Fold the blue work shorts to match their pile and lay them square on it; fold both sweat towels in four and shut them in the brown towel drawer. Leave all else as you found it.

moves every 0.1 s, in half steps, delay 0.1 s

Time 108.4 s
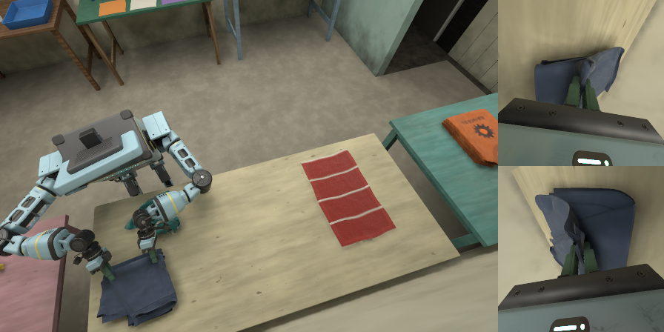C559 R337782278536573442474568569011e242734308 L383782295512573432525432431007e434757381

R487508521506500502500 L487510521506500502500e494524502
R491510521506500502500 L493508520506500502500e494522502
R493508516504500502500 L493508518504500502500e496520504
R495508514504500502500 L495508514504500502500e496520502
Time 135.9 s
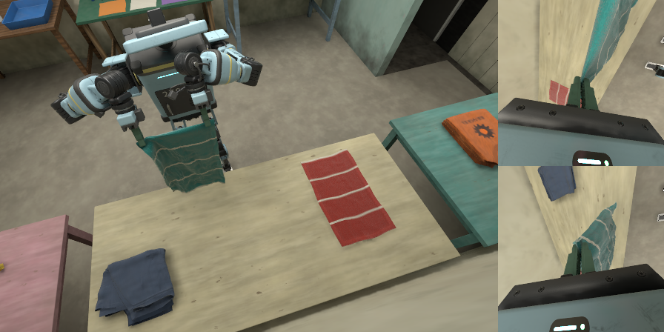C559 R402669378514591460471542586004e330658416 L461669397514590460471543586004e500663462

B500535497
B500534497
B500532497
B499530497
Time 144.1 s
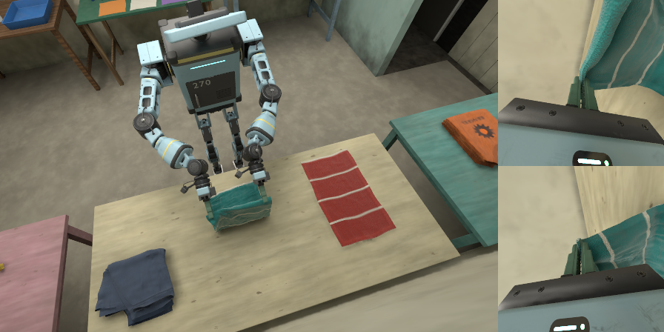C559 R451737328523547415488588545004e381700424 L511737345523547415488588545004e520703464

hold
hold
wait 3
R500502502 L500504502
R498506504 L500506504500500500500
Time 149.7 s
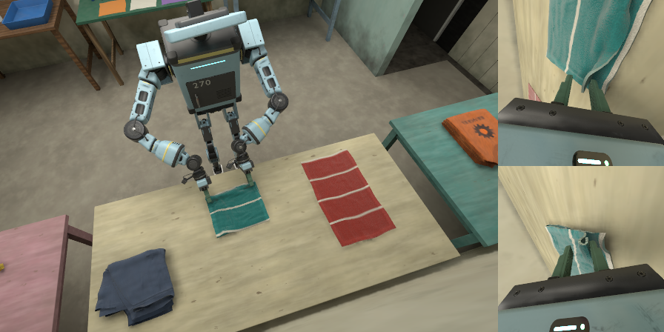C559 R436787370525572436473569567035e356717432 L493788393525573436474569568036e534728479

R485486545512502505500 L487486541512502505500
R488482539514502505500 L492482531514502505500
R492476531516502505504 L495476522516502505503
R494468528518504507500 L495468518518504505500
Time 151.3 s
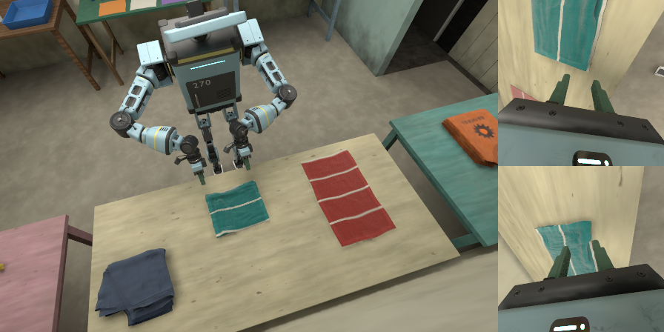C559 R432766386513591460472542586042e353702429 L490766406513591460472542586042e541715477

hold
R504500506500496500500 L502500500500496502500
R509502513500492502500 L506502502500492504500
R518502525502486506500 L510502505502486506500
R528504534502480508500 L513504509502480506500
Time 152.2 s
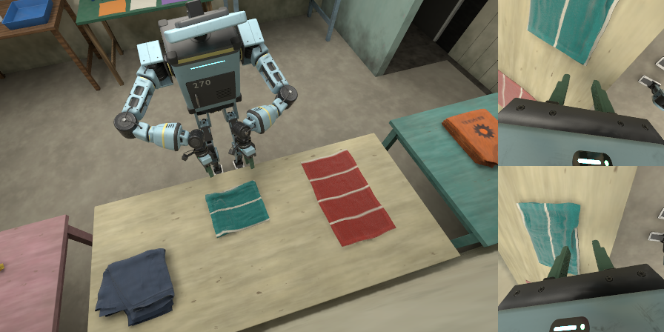C559 R441768399515593465448537577042e358701427 L494767409515593467448536577042e542718479

R544506559505466512500 L519508517505464512500
R544506559505466512500 L521506515505464512503
R544506559503464512500 L521506515505466512500
R544506559503464512500 L519506515505466510500
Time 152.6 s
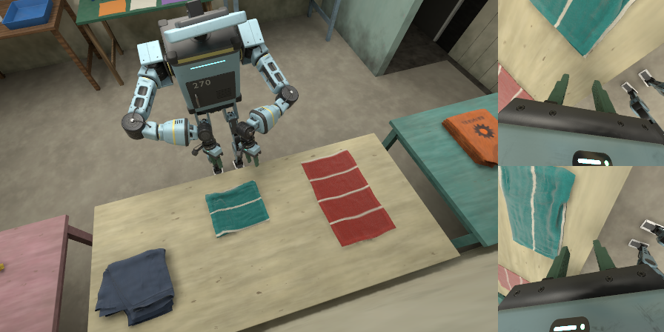C559 R452769413514595472424529558045e369700425 L499769412514596475424526559045e544721482

R544506559503466512500 L519506515505466510500
R542506558503466512500 L519508515505466512500
R542506558505466512500 L519506515505464512500
R544506557505466512500 L519506515505464512500
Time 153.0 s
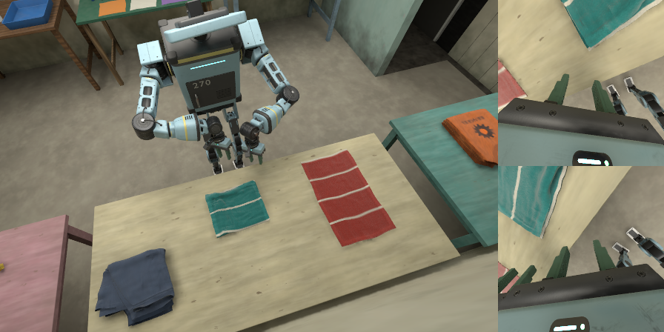C559 R461770426512597478409520537045e381701424 L503770416512598482409518537045e546724484

R544506559503466512500 L517508515505466512500e513506511
R544506559503466512503 L519506515505466512500
R542506560503466512500 L519506515505466510500
R542504558503466512500 L519506515505466510500
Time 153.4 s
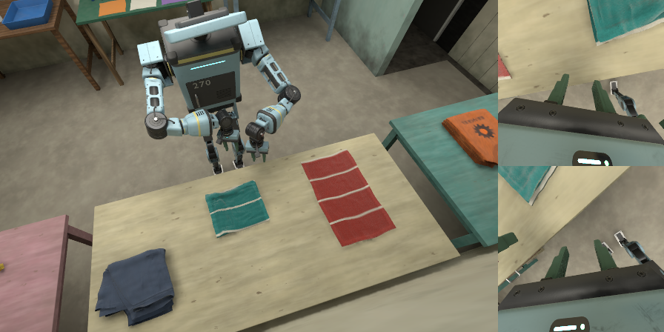C559 R469772437509598482402511515048e392701425 L507772419507599487402509516045e548725487

R542506560505466512500 L517508515505466512500
R542506558505466512500 L517506513505466512500
R542506560503466512500 L519506513505466512500
R542506560503466512500 L517506513505466512500
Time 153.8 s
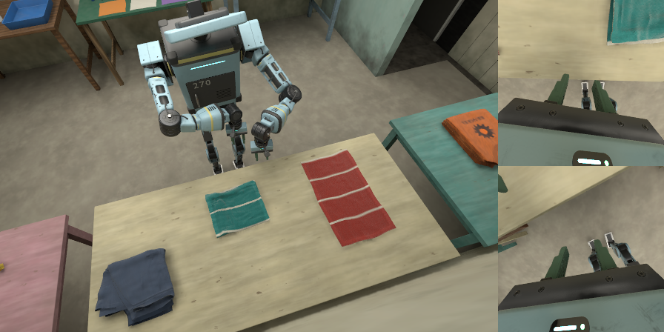C559 R479773452503599487401501487048e410701430 L511773422501600492401500487045e550728491

R542506558503466510500 L517506515505464512500
R540506556503466510500 L517506513505466510500
R535504548503470510500 L515506511505472510500
R529504540502476508500 L513504509502476508500
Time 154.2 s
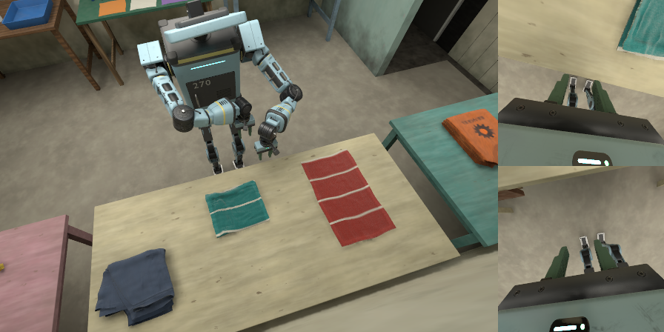C559 R488774464498599489408494462048e423702436 L515774425494600495407493463045e552731495

R520502529502484506500 L508502507502482506500
R511502517502490504500 L504502504502490502500
R506500506
L500500500
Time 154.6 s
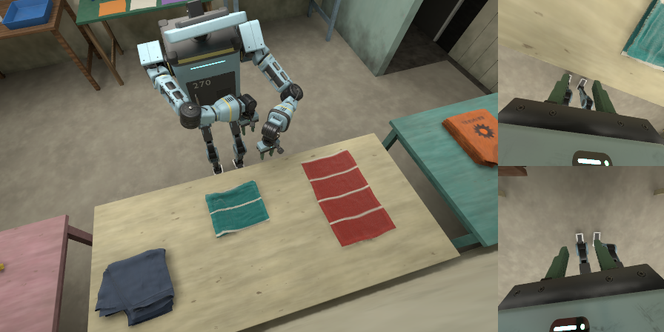C559 R491775468496599490411491454048e427702440 L516775426492600496411491455045e553731497

R500500500 L500500500500500500500
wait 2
B506500497
B518501492
B531502487
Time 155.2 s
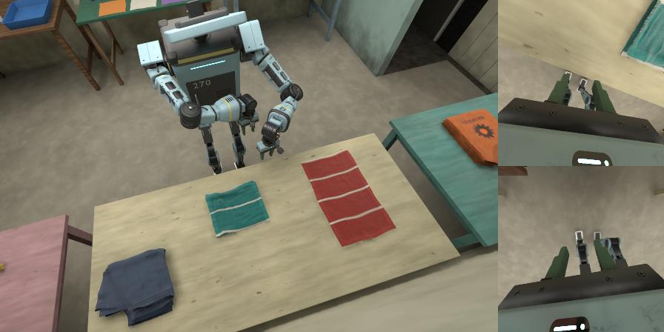C559 R491775468496599490411491455048e427702439 L516775426492600496411491455045e553731495

B542503482
B551503477
B558503474
B563503473
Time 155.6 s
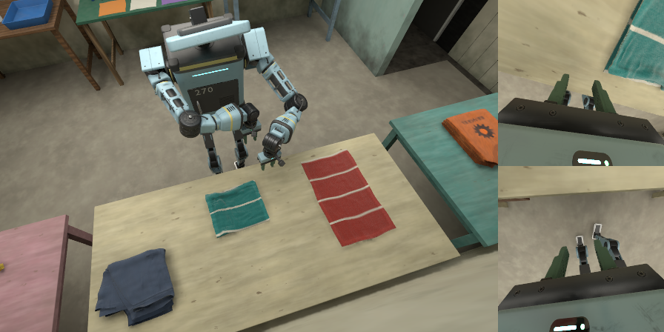C559 R494775445495599490408491461048e429702418 L516775402492600496409491460045e558731465

B564504472
B563504472
B559503473
B553503476
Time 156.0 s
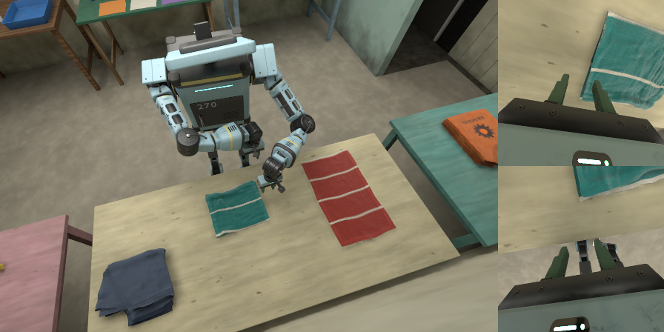C559 R496775414494599491405492468048e428702393 L515775369492600497406491468045e562731429

B545502480
B535502485
B523502490
B510501495
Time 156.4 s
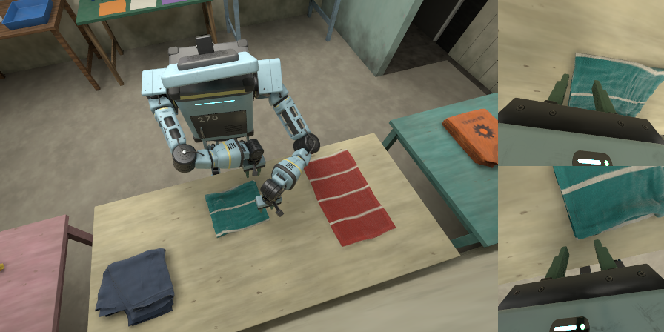C559 R495775395494599491404492473048e427702380 L512775349492600498404491473045e562731411

hold
hold
hold
hold
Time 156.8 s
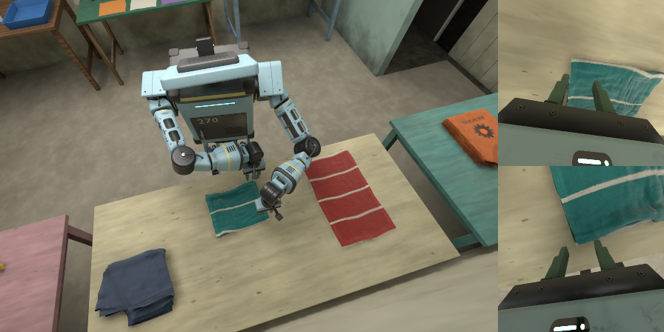C559 R495775393494599491404492474048e427702378 L511775347492600498404491474045e562731408

hold
hold
hold
hold
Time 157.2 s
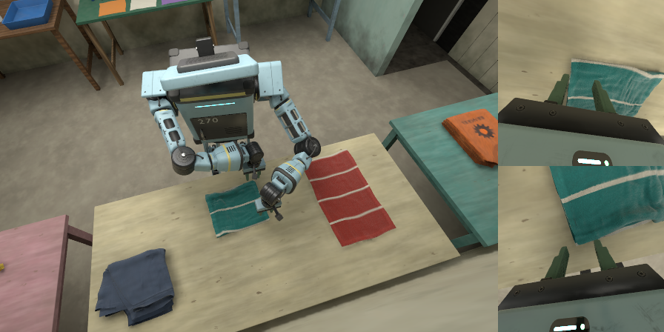C559 R495775393494599491404492474048e427702378 L511775346492600498404491474045e562731408

hold
R500504500 L500506500
R500510500 L500510500
R500522500 L500520502
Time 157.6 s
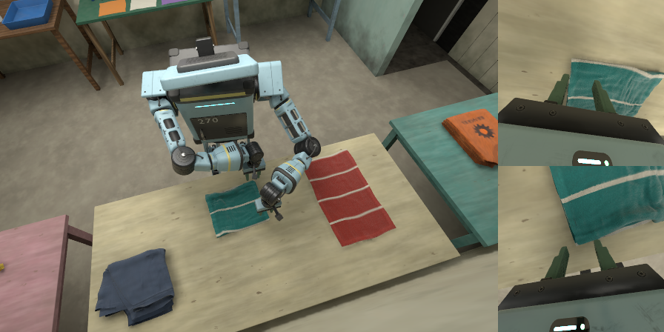C559 R495775393494599491404492474048e427703378 L511776346492600498404491474045e562732408

R500530500 L500530502
R500540502 L500544502
R500550502 L500552502
R500554500 L500556504
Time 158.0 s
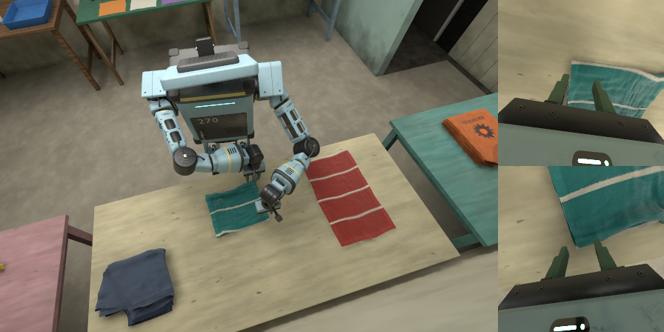C559 R495783393493599491404491474048e428707380 L511783347492600498404491474045e561735410

R500552500 L500552502
R500544500500498500500 L500544502
R500536500 L500536502
R500524500 L498524502
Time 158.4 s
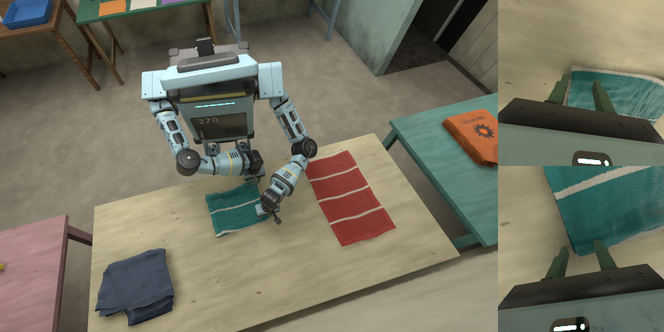C559 R495793393493599491404491474048e429713382 L511794347492600498404491474045e559738412

R500514502 L500516502
hold
L500502500
R500500498
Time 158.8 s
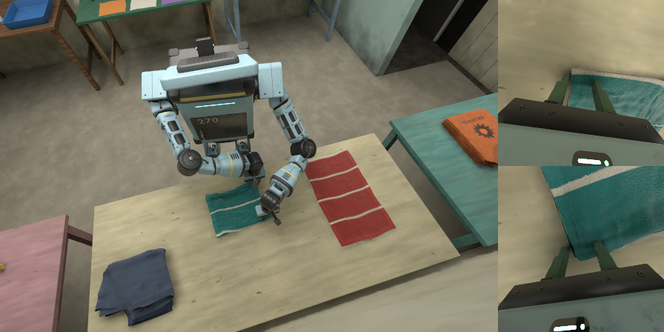C559 R495796393493599491404491474048e429714382 L511797348492600498404491474045e559739412

hold
hold
R500502500 L500502500
R500504500 L500504500
R500506500 L500506500
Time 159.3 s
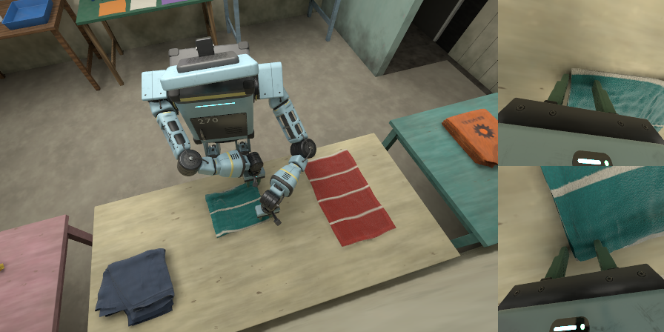C559 R495796393493599491404491474048e429714382 L511797347492600498404491474045e559739412

L500506500
R500504500
R500506500 L500504500
hold
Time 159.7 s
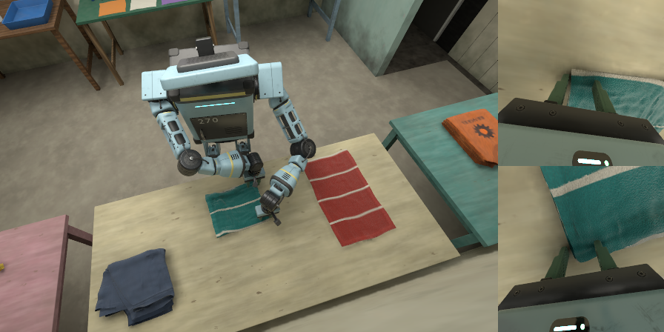C559 R495797393493599491404491474048e429714383 L511797347492600498404491474045e559739412

R500504500 L500506500
hold
L500504500
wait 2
R498502500500500498494 L500504500500498500493
R496504498 L498504500
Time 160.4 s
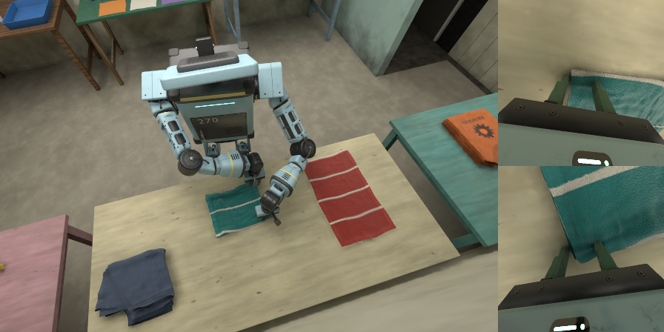C559 R495797393493599491404491474049e429714383 L511798347491600497404491474044e559739412

R496504498500500500494 L496506498502500498491
R494504498 L496506498502500498496
R496506498500500500492 L498504498500500500497
R494506496 L496506500
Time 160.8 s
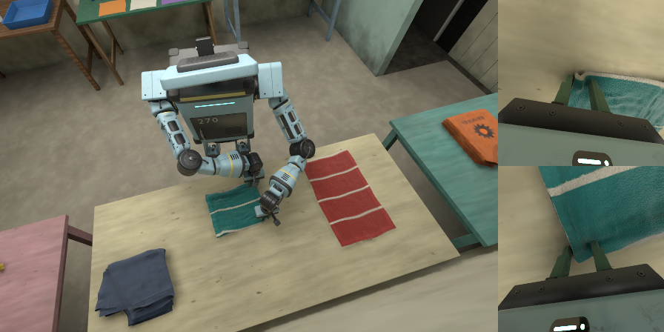C559 R494797393493599491404491474031e429714382 L510798347491600498404491473033e558739412

R494504498500500500495 L496506500500500500494
R494504498 L496504498
R494506498500500502495 L496506498500500502495
R494504498 L494506498
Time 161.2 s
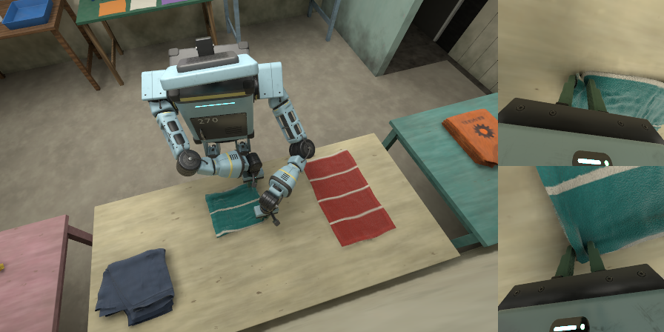C559 R493797393492599490404490474020e428714382 L509797347490599497404490474019e557740412

R494504498500500502494 L496504500500500502494
R492506497500500504500 L494504498500500502500
R494506498498500504495 L494506498500500502495
R494504498 L494506498498500504500
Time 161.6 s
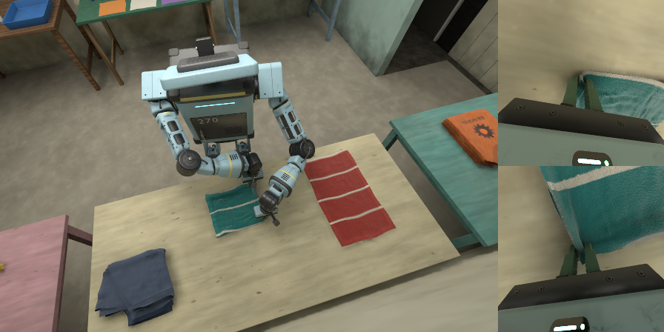C559 R492797392490599490404488474012e429714382 L508797347489599497404488474012e557740412

R494504498500500504494 L494506498498500504494
R494504496500500504494 L494504498500500504494
R494504498498500504500 L496504498500500504500
R496504498498500504500 L498504500498500504500
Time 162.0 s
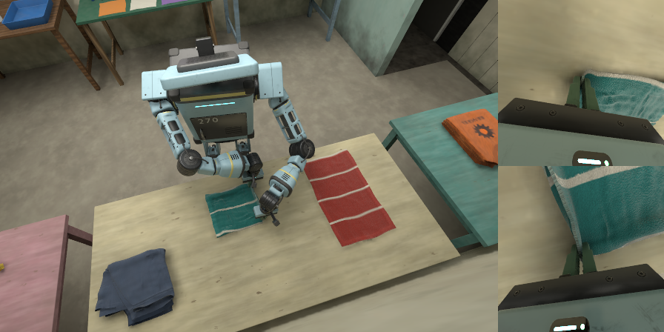C559 R491797392488599490405486474008e429714382 L508797346486599496405485474006e557740412

R498504498498500504500 L498504500498500504500
R498506498
hold
hold
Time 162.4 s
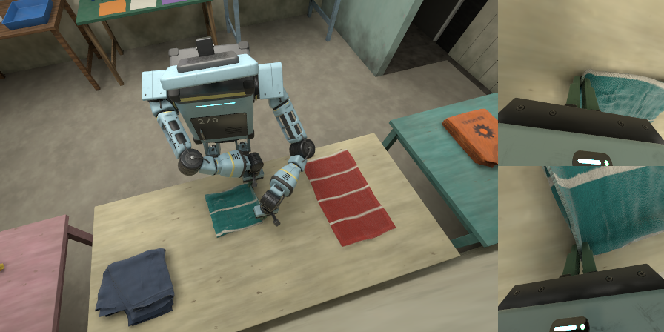C559 R491797392486598488405483474008e430713383 L507797346484599496405483474006e558740413

hold
R498504500 L500506500
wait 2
R496498498 L498500500
R494492498502502498500 L496492498500500498500
R492480497504502494500 L492480497502500494500
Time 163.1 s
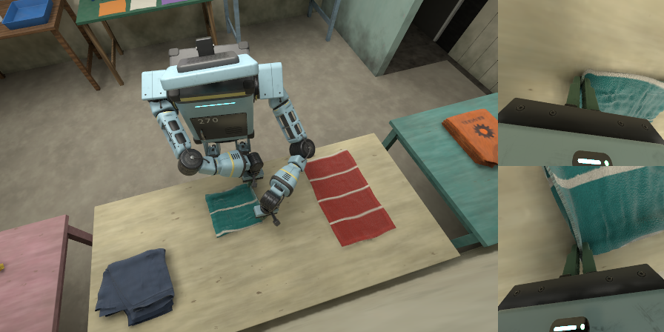C559 R491796392486598489405484474007e429713382 L507797346484599496405484474006e558740413

R488470497503500492500 L488468495501500492490
R486466495503500492500 L484462495501500490500
R486466495503500492500 L482464495503500490500
R482466495503500490500 L482466493503500490500
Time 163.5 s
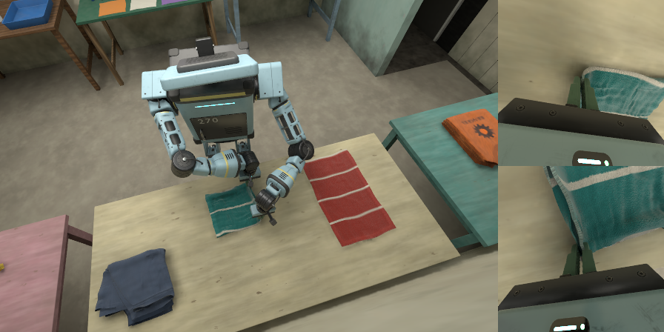C559 R488790391492599491404490474007e424710379 L504790346490599497404490473005e556738409

R480466495501500490500 L480466493503500490500
R480468493501500492500 L478468493503500490500
R480472493503500492500 L476472496503502490500
R484480495504500494500 L482480495
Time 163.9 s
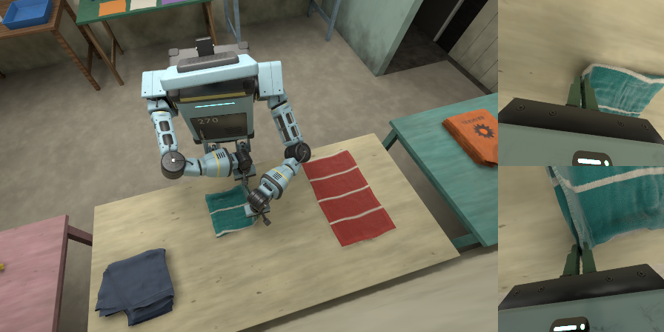C559 R483782389500600493404498474007e413705374 L499782344498600500404498474005e549734402

R490488497502500496500 L488488497500500496500
R496494498 L496494498
hold
hold
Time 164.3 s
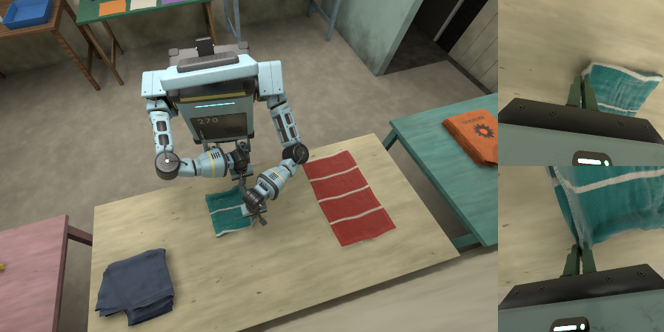C559 R482780389501600493404500474007e411704373 L497780343499600500404499474005e548734401

hold
L500502500502500498500 B500498500
B501494500
B503487500
B505479500
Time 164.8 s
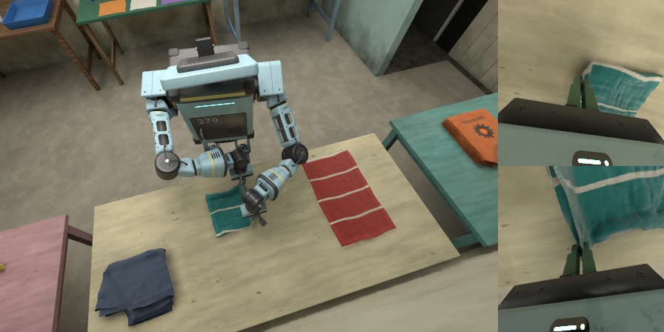C559 R481780389501600493404499474007e410704373 L497780343500600500404500474005e546733401

B506473500
B507469500
B508467500
B508468501
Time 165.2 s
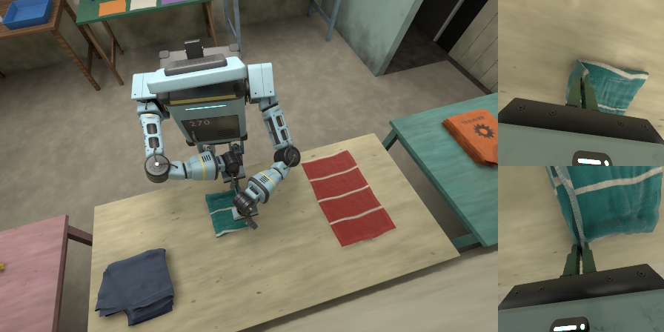C559 R471780385501600493404499474007e399704370 L486780340500600500404500474005e536733397

B507470501
B506474500
B504480500
B503487500
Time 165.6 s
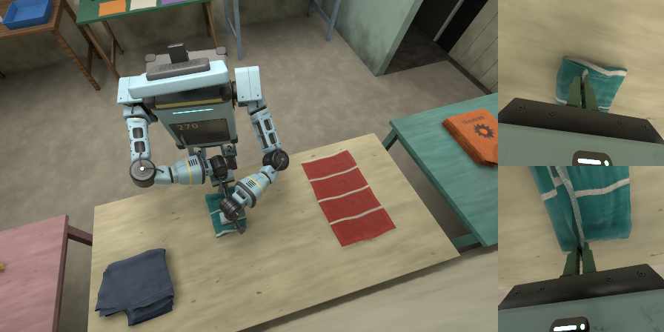C559 R456780381501600494404500473007e385704365 L472780335500600500404500474005e521733392

hold
hold
hold
hold
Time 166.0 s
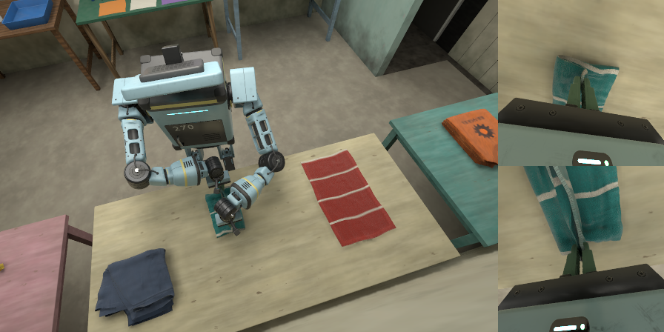C559 R455780380501600494404499473007e383704364 L470781334500600500404500474005e520733392

hold
L498500500
hold
hold
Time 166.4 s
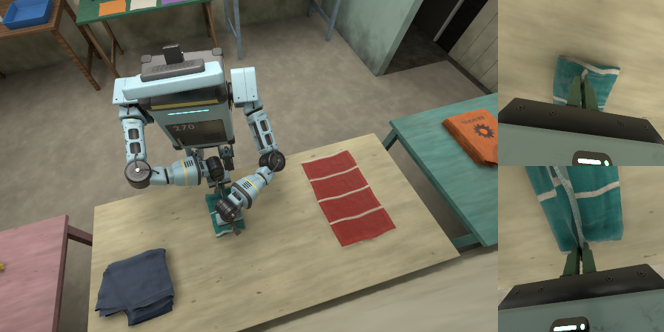C559 R455780380501600493404499473007e383704364 L470780334500600500404500474005e520733392

R498500500500500498500 L498500500500500496500
R496500498502500494500 L494500498502500494500
R492502499503500488500 L490500497503500488500
R490504497505500482500 L486502495505500484500
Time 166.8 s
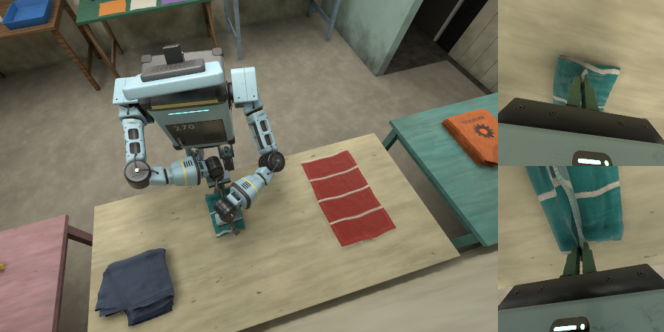C559 R454780380503600494404501473007e382704364 L469780334502600501404502474005e518733391

R488506497507500478500 L482504493505500478500
R486508495506500476500 L480508493504500476500
R484510495506500476500 L480508493506500476500
R484510495506500476500 L480508495506500476500
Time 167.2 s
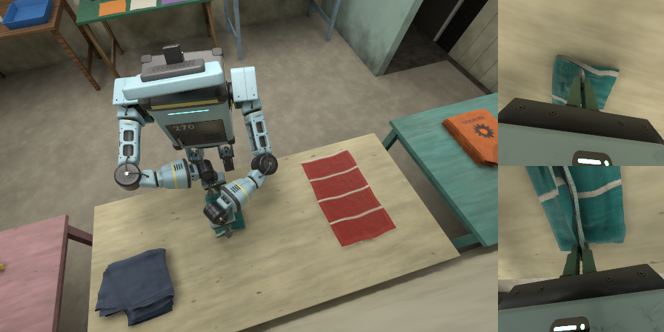C559 R452781379518598498405517474007e370707363 L466782333517598505405517474005e509731386

R484510495506500474500 L480508493506500474500
R484512493506500474500 L480512493506500474500
R484516493506500474500 L480514493504500476500
R484518493506500476500 L482516493504500476500
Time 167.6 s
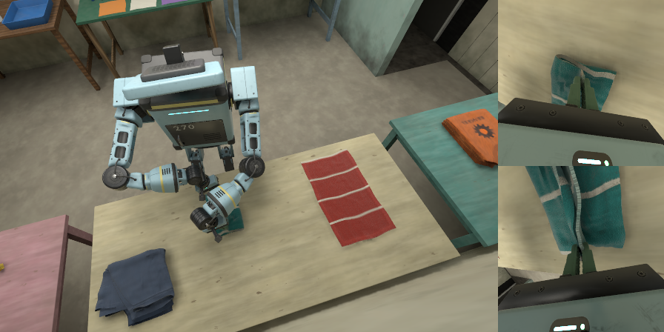C559 R448784378536593503410536475007e356712365 L461784331535593510410536475005e494727382

R484518495507500478500 L484516493505502478500
R486516495505500480500 L486514495505502480500
R490512497503500486500 L490510497503500486500
R494508498503500492500 L494506498501500492500
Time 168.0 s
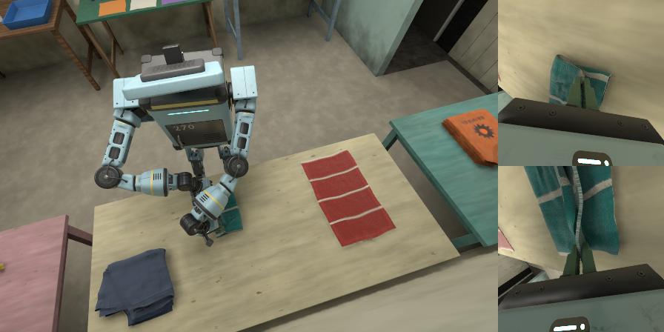C559 R444788376552585507418552477007e343717370 L457788330550585514418552478005e473722382

L500504500502500496500
hold
hold
L500500500
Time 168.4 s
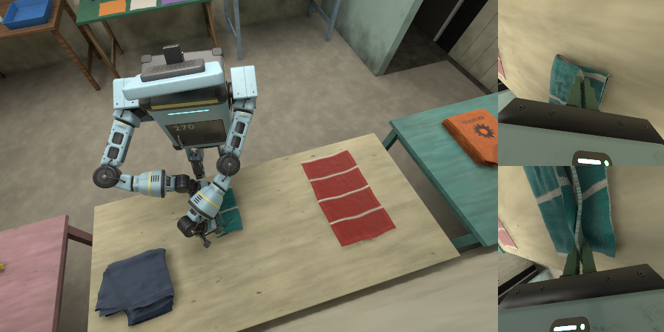C559 R444789376554584508419554478007e342717370 L457788330552584515419554478005e470721383

hold
hold
R496500498500500500500 L496500500498500500500
R492502497498500504500 L492502499498500504500
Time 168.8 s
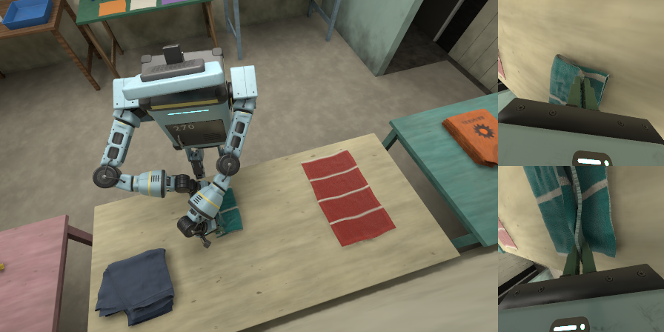C559 R444789376554584508419554478007e342717370 L457788330552584514419554478005e470721383

R486504495497500508500 L488504497499500508500
R482504495497500508500 L484504495497500510500
R482504495499500508500 L484504495497500508500
R488502497498500506500 L488504497498500506500
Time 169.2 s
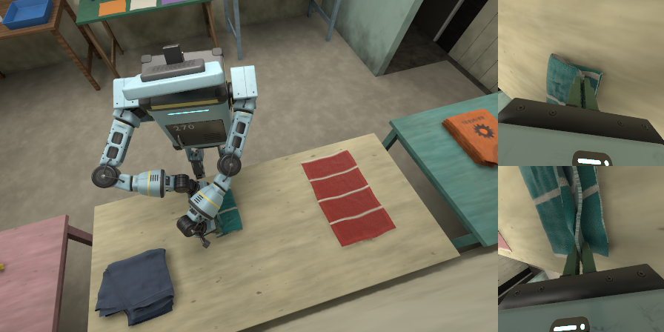C559 R440789375549587506416549477007e342716370 L454789329547588512416548477005e471722383

hold
R498500502
hold
hold
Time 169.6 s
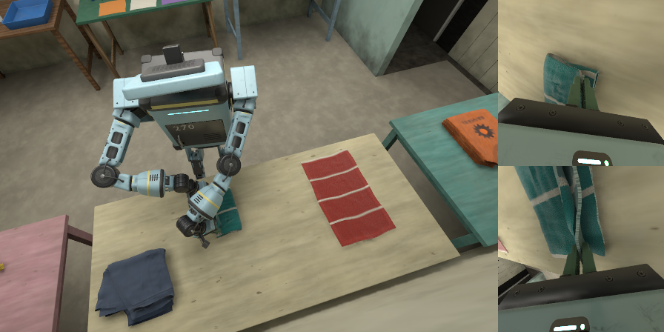C559 R439789375548588505415547476007e341716370 L453790329545588512415547477005e471722383

R500502500500500500517 L500500500500500500519
hold
R500500500
hold
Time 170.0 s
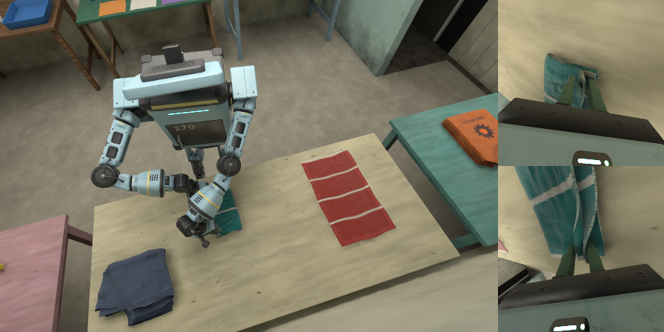C559 R439790375548588505415547476024e341716370 L453790329545588512415547477024e471722383

hold
R498500498500500502500 L498500500500500502500
R496500498500500504500 L496500500
R494502498499500508503 L494502498498500506503
R488504497499500510500 L488502497497500510500
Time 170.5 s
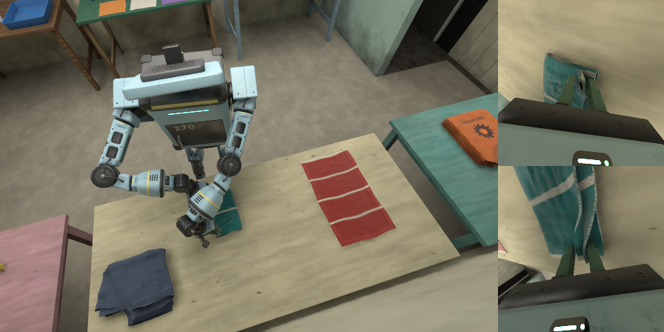C559 R439790375546588505415546476024e342715370 L453790329545589512415546476024e471722383

R480502493497500514500 L482502495497500514500
R471502490495500518500 L473502492497500516500
R465502490495500518500 L465502490495500520500
R459500489495500520504 L461500490495500520504
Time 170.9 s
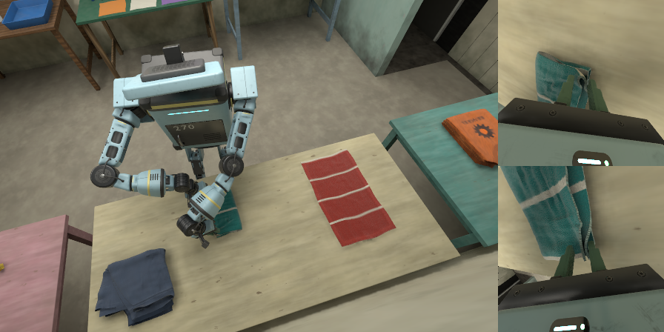C559 R434790373535594503410535475027e343712368 L448790327534593510410536475027e473723383

R463500490495500520500 L467500492495500520500
R474500496495500520500 L474498496495500520500
R486494501495500518500 L486496499495500516500
R492486502495500514505 L492488502495500514505
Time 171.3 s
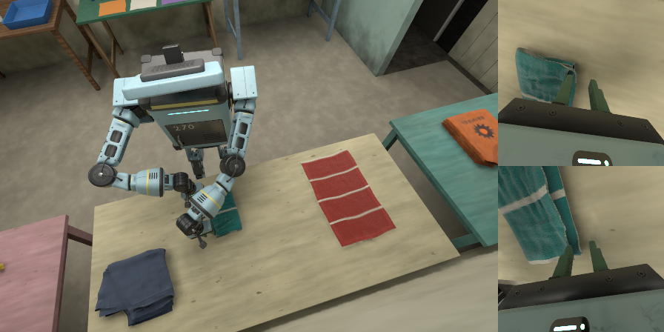C559 R427790372521598499406520474031e345708367 L441790326520598506406521474031e478725383

R494476504497500512500 L494476504497500512500e542506495
R496468504497500510500 L496468506499500510500e538500494
R496456502497500510500 L496458506499500510500e536500496
R496450504499500512504e517458489 L496450506497500512505e534498498
